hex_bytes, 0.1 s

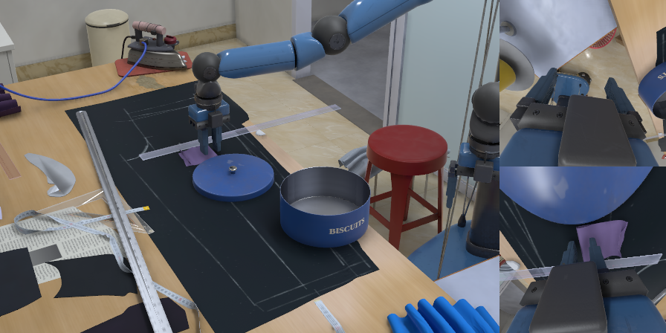R -127 914 1621, -2 100 -1, -87 -2 -50, 26. L 431 807 1178, 0 100 0, -95 0 31, 94. Camera 934, -1 52 86, 100 3 0

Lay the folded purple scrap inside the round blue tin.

7FD80D8247F17FF802C9E800800800800800800000
